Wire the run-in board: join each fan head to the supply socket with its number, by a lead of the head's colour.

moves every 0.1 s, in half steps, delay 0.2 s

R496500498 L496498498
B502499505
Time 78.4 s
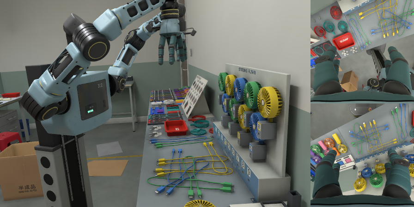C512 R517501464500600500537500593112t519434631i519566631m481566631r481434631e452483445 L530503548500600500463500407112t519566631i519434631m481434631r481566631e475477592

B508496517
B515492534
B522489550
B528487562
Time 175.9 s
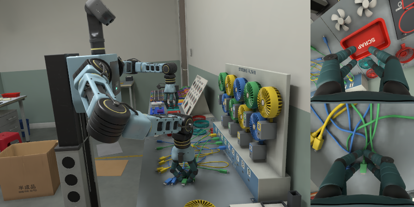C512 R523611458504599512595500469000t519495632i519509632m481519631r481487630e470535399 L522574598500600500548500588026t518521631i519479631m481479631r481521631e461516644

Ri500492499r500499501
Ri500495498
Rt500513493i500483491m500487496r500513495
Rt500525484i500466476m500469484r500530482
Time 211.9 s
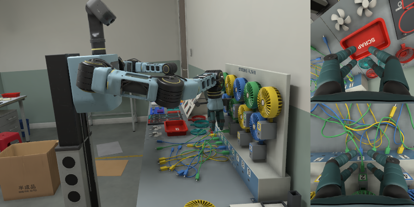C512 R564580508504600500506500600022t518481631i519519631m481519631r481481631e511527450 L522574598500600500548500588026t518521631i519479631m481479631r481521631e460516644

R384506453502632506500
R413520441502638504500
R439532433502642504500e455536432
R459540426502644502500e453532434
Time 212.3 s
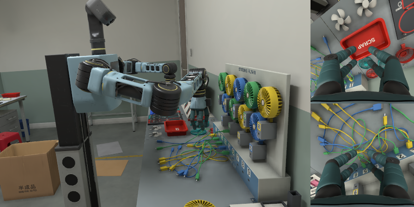C512 R545577504502600500557499582022t518481631i519519631m481520631r481481631e507532438 L522574598500600500548500588026t518521631i519479631m481479631r481521631e460516644

R469546422502644502500
R473546422500642502500
R475548422500642502500
R475546422500642500500
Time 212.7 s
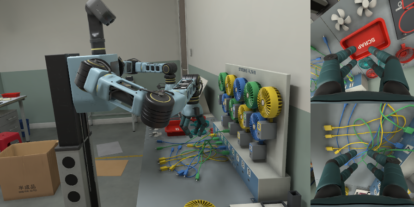C512 R537583493501600500598499520022t518481631i519519631m481520631r481481631e500537427 L522574598500600500548500588026t518521631i519479631m481479631r481521631e460516644

R475548422500638500500
R473550426500626500500e444514450
R469552434500606500500
R468554448498576500500
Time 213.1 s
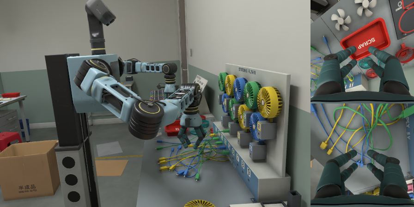C512 R534590481500600500585500447022t518481631i519519631m481520631r481481631e491542418 L522574598500600500548500588026t518521631i519479631m481479631r481521631e460516644

R466554460498548500500
R470548474
R476536484500510500500
R484524490
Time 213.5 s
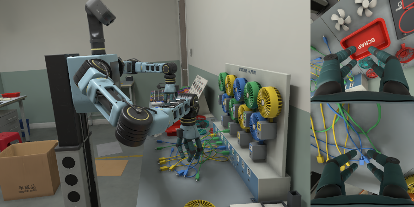C512 R529599472500600500551500414022t518481631i519519631m481520631r481481631e483543412 L522574598500600500548500588026t518521631i519479631m481479631r481521631e460516644

R490512494
hold
hold
hold
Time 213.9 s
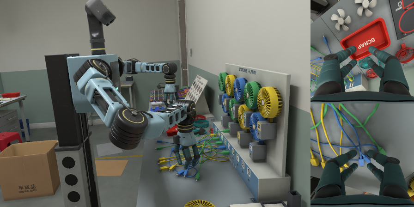C512 R527603470500600500547500412022t518481631i519519631m481520631r481481631e480544410 L522574598500600500548500588026t518521631i519479631m481479631r481521631e461516644

hold
R498498500500484500500t500503499i500496499m500496499r500504499
R500498502500462500500t500512496i500481493m500482494r500519493
R500498502500430500500t500504499i500493498m500494498r500507498
R500498502500408500500t500513495i500480491m500480491r500520491
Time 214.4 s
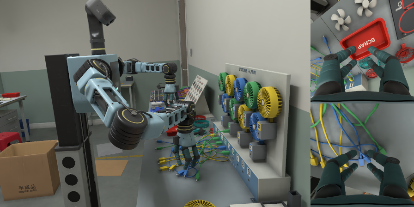C512 R526604470500600500548500412021t518481631i519518631m481519631r481481631e480544410 L522574598500600500548500588026t518521631i519479631m481479631r481521631e461516644

R500496502500408500500t500499501i500500501m500500501r500500501
R502496502500422500500t500507498i500490496m500489496r500510496
R500498502500448500500t500494503i500512505m500509504r500490504
hold
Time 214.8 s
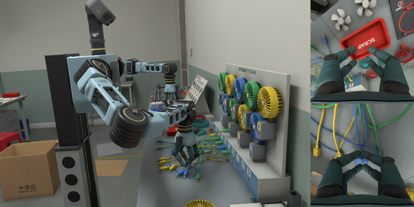C512 R527603471500600500579500439000t518491628i519504626m481507627r481494627e481543410 L522574598500600500548500588026t518521631i519479631m481479631r481521631e461516644

Ri500511504
Rt500497501
Rm500502501r500498501
hold
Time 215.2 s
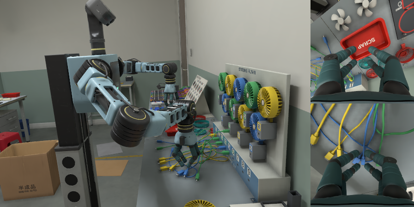C512 R527603471500600500591500458011t518486630i519513630m481514630r481486630e481542410 L522574598500600500548500588026t518521631i519479631m481479631r481521631e461516644

hold
R502502496502502498500
R504506494504504498500
R504514494504504498500
R502522496504504498500
R500522498504502498500
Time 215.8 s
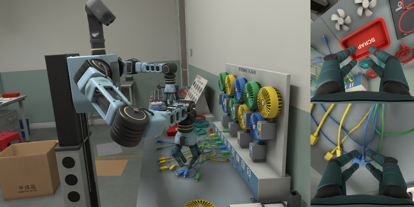C512 R527604471501600500591500458014t518485631i519515631m481516631r481484631e481542410 L522574598500600500548500588026t518521631i519479631m481479631r481521631e461516644

R500520498
R506514496502498500500
R514508492500496500500
R520504488500494500500
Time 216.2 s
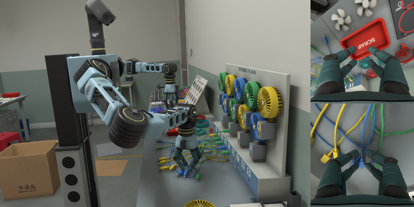C512 R528607470501600502590500456014t518485631i519515631m481516631r481484631e480543409 L522574598500600500548500588026t518521631i519479631m481479631r481521631e461516644

R522504486502492498500
R516506488516494492500
R506510490530496486500t500504500i500495500m500495500r500505500
R500510492530498486500r500500501
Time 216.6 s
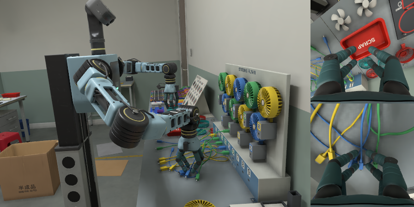C512 R530608469501600503591500459014t518485631i519515631m481516631r481485631e481543410 L522574598500600500548500588026t518521631i519479631m481479631r481521631e461516644

R496510494520500490500t500504500m500495500r500499500
Rt500504500i500495500m500499500r500498500
Rt500504500i500495500m500501500
Rt500504500i500495500m500501500
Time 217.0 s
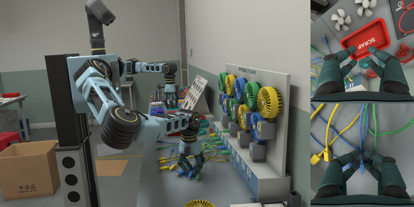C512 R532609468507598516592500460007t518488631i519511631m481512631r481485632e475542405 L522574598500600500548500588026t518521631i519479631m481479631r481521631e460516644

R496500502t500505500i500495500
Rt500505500i500495500
Rt500505500i500494500
Rt500506499i500493499
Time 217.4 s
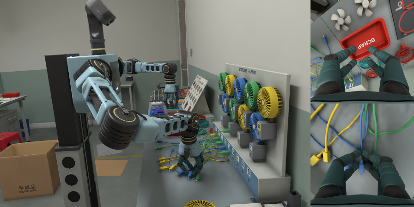C512 R532610468508598517592500460000t518492631i519507631m481512631r481484631e475542405 L522574598500600500548500588026t518521631i519479631m481479631r481521631e461516644

Rt500508496i500488494m500490496r500510496
Rt500521487i500469479m500470484r500530484
Rt500532477i500456460m500458467r500543468
Rt500534473i500454453m500456461r500545462
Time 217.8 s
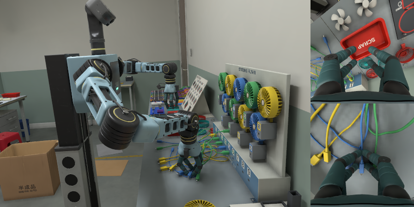C512 R531610468508598517592500460000t518494632i519506633m481512631r481485631e474542405 L522574598500600500548500588026t518521631i519479631m481479631r481521631e461516644

Rt500533474i500454454
R498498498
R496492494t500532475
R492486490e496484490
R486486480
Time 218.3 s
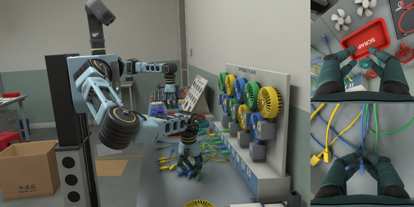C512 R531610468508598517592500460000t518496630i519505632m481509630r481488630e474542405 L522574598500600500548500588026t518521631i519479631m481479631r481521631e461516644

R478488468
R472492458
R468496450
R466502446
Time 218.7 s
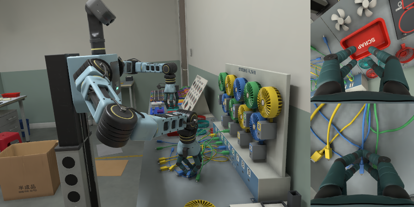C512 R530608466508598517592500460000t518496630i519505632m481509630r481488630e473539403 L522574598500600500548500588026t518521631i519479631m481479631r481521631e461516644

R464508448t500532476i500455455m500457462r500544463
R472512460t500523484i500464469m500465474r500536475
R482514474t500504496i500488491m500487493r500515493
R492512488496500502500t500489500i500509498m500505500r500498500
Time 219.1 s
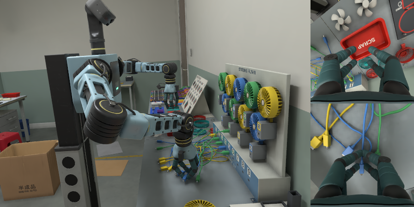C512 R525608458508598517592500460000t518496630i519505632m481509630r481488630e467534398 L522574598500600500548500588026t518521631i519479631m481479631r481521631e461516644

R496508496494500504500t500487501i500512500m500508501r500495501
R498504500490500504500m500507501r500495501
R500502502488500504500t500495501i500507501m500505501r500496501
R500504502482500506500m500502500r500498500
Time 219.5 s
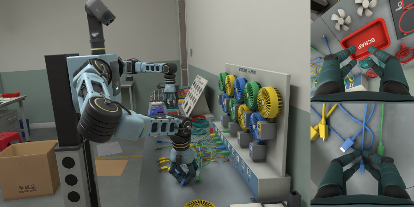C512 R523610455507598516592500460005t518488630i519510630m481513631r481486630e465533397 L522574598500600500548500588026t518521631i519479631m481479631r481521631e461516644

R500504504478500510500m500499500
R500504502480500508500m500499500r500501500
R498504502t500505500i500495500m500495500r500505500
Rm500495500
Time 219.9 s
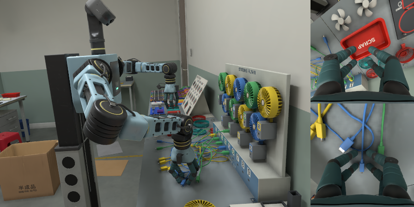C512 R523611455504600508592500460017t518483631i519517631m481517631r481483631e468536399 L522574598500600500548500588026t518521631i519479631m481479631r481521631e461516644

Rt500505500i500495500m500495500r500505500
Rt500506500i500495500m500495500r500505500
Rt500506500i500495500m500499500r500500499
R500504498t500506500i500495500r500499500
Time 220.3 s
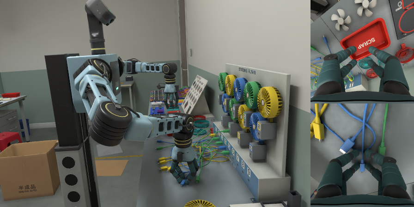C512 R523611455502600502592500460010t518487631i519513631m481513631r481487631e470537401 L522574598500600500548500588026t518521631i519479631m481479631r481521631e461516644

Ri500494499m500500499
Rt500502499i500493499
Ri500492499r500501500
Rt500516492i500479489m500480491r500520491
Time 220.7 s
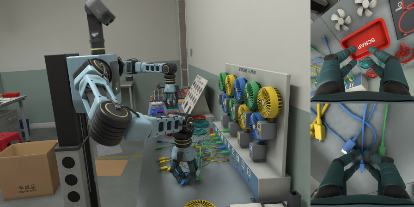C512 R523611456502600503592499460005t518489633i519510632m481513632r481486631e470537401 L522574598500600500548500588026t518521631i519479631m481479631r481521631e461516644

Rt500529483i500463473m500463476r500537476
Rt500536474i500455456m500455461r500545461
hold
hold
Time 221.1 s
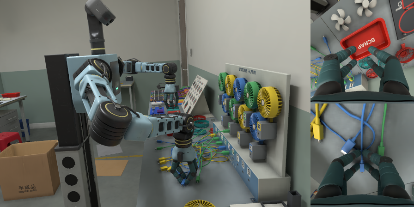C512 R523611455502600503592499460001t518491631i519508632m481510630r481488631e470537401 L522574598500600500548500588026t518521631i519479631m481479631r481521631e461516644

R498496500i500456458m500457462
R498488502
R500470506
R502454508
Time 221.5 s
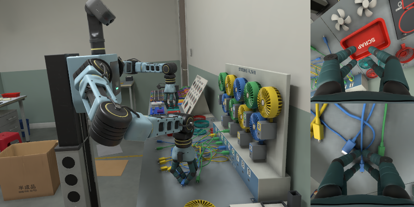C512 R523611455502600502592499460000t518491631i519507631m481510630r481489630e470537401 L522574598500600500548500588026t518521631i519479631m481479631r481521631e461516644

R502450510
R502456510
R502470508
hold
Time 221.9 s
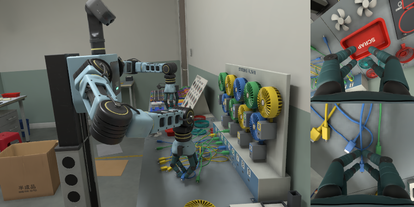C512 R524605457502600502592499460000t518491631i519507631m481510630r481489630e471536400 L522574598500600500548500588026t518521631i519479631m481479631r481521631e461516644

hold
hold
hold
R502486506500486500500
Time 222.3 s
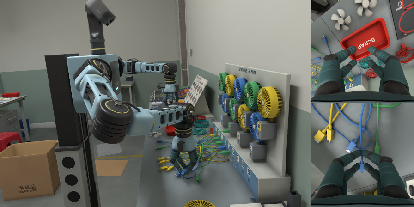C512 R524602457502600502592499460000t518491631i519507631m481510630r481489630e471535401 L522574598500600500548500588026t518521631i519479631m481479631r481521631e461516644

R506470512500466500500
R514444526498436502500
R520422536496406502500
R530400548496382500500e562486529
R536388556496368500500e574478537
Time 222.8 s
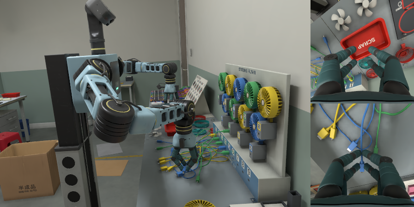C512 R525599459501600502596500473000t518491631i519507631m481510630r481489630e473535401 L522574598500600500548500588026t518521631i519479631m481479631r481521631e461516644

R545382568496362500500
R555382580498358500500
R563382589498358500500
R571384595500362500500e603444589
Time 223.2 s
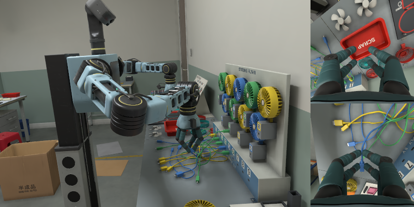C512 R530583467500600500593500538000t518491631i519507631m481510630r481489630e483533406 L522574598500600500548500588026t518521631i519479631m481479631r481521631e461516644

R579388597498372498500e597428595
R585396593498388496500e585410595
R589420577498414494500e567424591
R591448559500438492500
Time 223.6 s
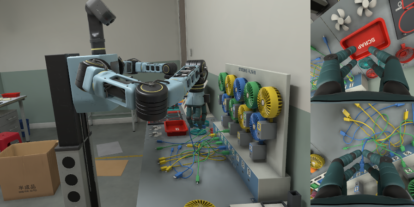C512 R541565481500600500543500590000t518491631i519507631m481510630r481489630e499526420 L522574598500600500548500588026t518521631i519479631m481479631r481521631e461516644

R584484535500462494500
R574512517
R556526506502492496500
R540526500
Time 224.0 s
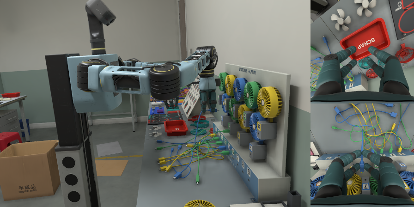C512 R555555492502600499504501600000t518491631i519507631m481510630r481489630e508516433 L522574598500600500548500588026t518521631i519479631m481479631r481521631e460516644

R522520498
R512510496
hold
hold
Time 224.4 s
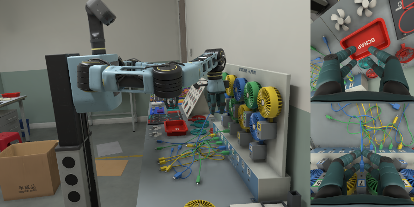C512 R563559494503600500500500600000t518491631i519507631m481510630r481489630e510516438 L522574598500600500548500588026t518521631i519479631m481479631r481521631e460516644

hold
R498500498
hold
hold
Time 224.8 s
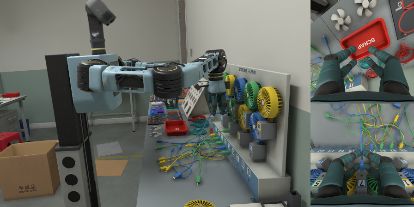C512 R564559493504600500500500600000t518491631i519507631m481510630r481489630e510517438 L522574598500600500548500588026t518521631i519479631m481479631r481521631e460516644

hold
hold
hold
hold
R504500496500502496500
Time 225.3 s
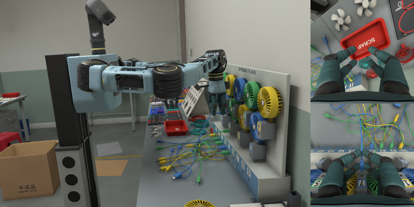C512 R564559493504600500500500600000t518491631i519507631m481510630r481489630e510517438 L522574598500600500548500588026t518521631i519479631m481479631r481521631e460516644

R512502496500502492500
R518504496
R520506496
R520506496
R518506498
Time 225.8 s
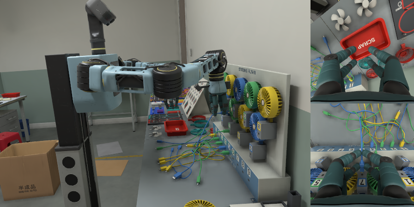C512 R565560493506600500501500600000t518491631i519507631m481510630r481489630e510517438 L522574598500600500548500588026t518521631i519479631m481479631r481521631e460516644

R518504498
R518502498
hold
R508500498
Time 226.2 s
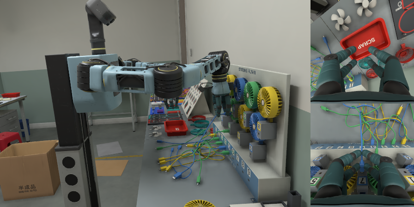C512 R569561493507600500501500600000t518491631i519507631m481510630r481489630e511517440 L522574598500600500548500588026t518521631i519479631m481479631r481521631e460516644

hold
hold
hold
hold
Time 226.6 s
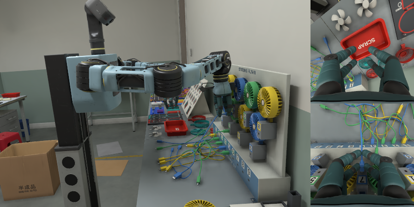C512 R570561493507600500501500600000t518491631i519507631m481510630r481489630e511517441 L521574598500600500548500588026t518521631i519479631m481479631r481521631e461516644

R506496496
R510492496
R512492496
R514492498
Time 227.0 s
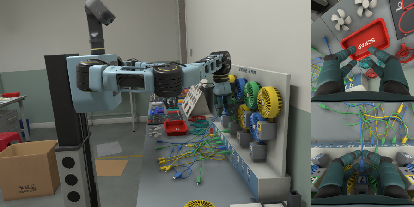C512 R570561493507600500501500600000t518491631i519507631m481510630r481489630e511517441 L522574598500600500548500588026t518521631i519479631m481479631r481521631e461516644

R514498498
R512500498
R512504498
R512508498
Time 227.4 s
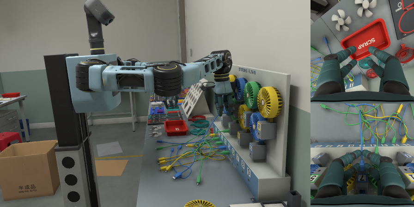C512 R570560493506600500501500600000t518491631i519507631m481510630r481489630e511516443 L521574598500600500548500588026t518521631i519479631m481479631r481521631e461516644

hold
R510508496
R506504496
R504500496
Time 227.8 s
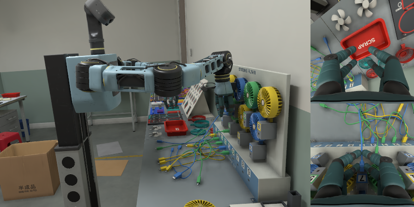C512 R571561493507600500501500600000t518491631i519507631m481509630r481489630e511517443 L522574598500600500548500588026t518521631i519479631m481479631r481521631e461516644

R506498498
R506496498
hold
hold
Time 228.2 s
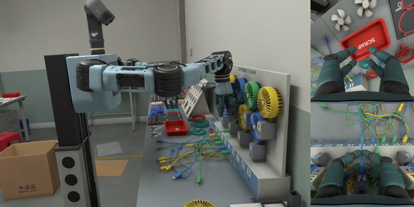C512 R571561493507600500501500600000t518491631i519507631m481510630r481489630e511517443 L522574598500600500548500588026t518521631i519479631m481479631r481521631e461516644

R504500498
R502502498
R504504498
R508504498
R508502498
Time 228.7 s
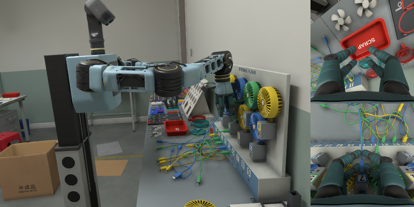C512 R571561493507600500501500600000t518491631i519507631m481510630r481489630e511517443 L522574598500600500548500588026t518521631i519479631m481479631r481521631e461516644

R508498498
R508496498
R508494498
R506492498
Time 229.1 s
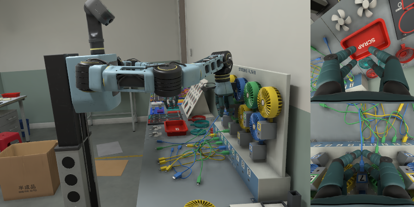C512 R571561493507600500501500600000t518491631i519507631m481510630r481489630e511517443 L521574598500600500548500588026t518521631i519479631m481479631r481521631e461516644

R506490498
R506492498
R506494498
R506496498
R508498498
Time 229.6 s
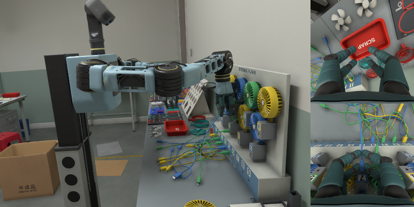C512 R571561493506600500501500600000t518491631i519507631m481510630r481489630e512517443 L522574598500600500548500588026t518521631i519479631m481479631r481521631e461516644

hold
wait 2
R500498498
R492496498
R490496498
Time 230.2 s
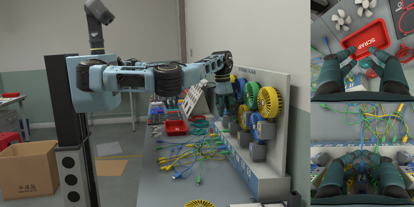C512 R571561493506600500501500600000t518491631i519507631m481510630r481489630e512517443 L521574598500600500548500588026t518521631i519479631m481479631r481521631e461516644

hold
R492496498
hold
hold
